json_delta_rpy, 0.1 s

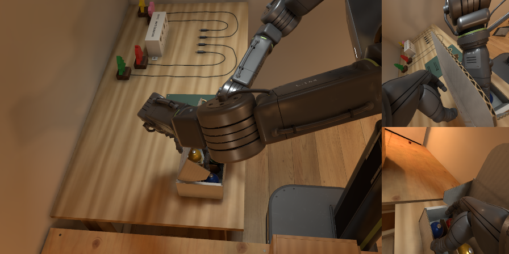R 418 93 111, -13 21 -97, 75 66 4, 41, tips 13 4 105, 13 78 105, 5 37 62, -8 33 56, -18 32 50. L 518 88 187, -12 25 -96, -6 96 26, 25, tips 12 -13 104, 12 -66 105, 5 -37 62, -8 -34 56, -18 -33 50. Base. Camera 344 646 983, 15 -61 -78, -99 -12 -10

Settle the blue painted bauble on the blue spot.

{"right": {"position": {"x": 1.3, "y": 0.9, "z": 0.4}, "rotation": {"roll": 0.0, "pitch": 0.1, "yaw": 0.2}, "grip": 0.30, "thumb": {"thumb_x": 0.0, "thumb_y": 4.6, "thumb_z": 0.1}, "index": {"index_x": 0.0, "index_y": -3.8, "index_z": 0.1}}, "left": {"grip": 0.31}}
